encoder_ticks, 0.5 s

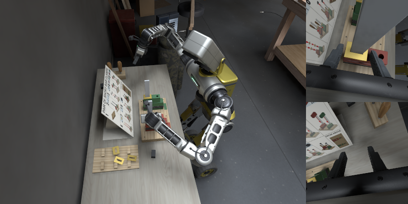R joints 147 78 -117 123 -88 97 61, 386 -358 265, 40 -15 -91, -34 -94 0, 49. L joints 67 44 -58 105 -71 78 -45, 410 63 159, -14 -68 -72, -98 20 0, 61. Torso joints 302. Base. Camera 615 790 1102, -20 -65 -74, -95 30 -1
3718,2936,716,3442,1049,3149,2740,49,2815,2546,1390,3239,1243,2934,1530,61,302,0,0,2048

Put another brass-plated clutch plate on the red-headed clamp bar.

3718,2935,716,3442,1049,3149,2740,49,2850,2568,1418,3225,1284,2980,1533,59,302,0,0,2048
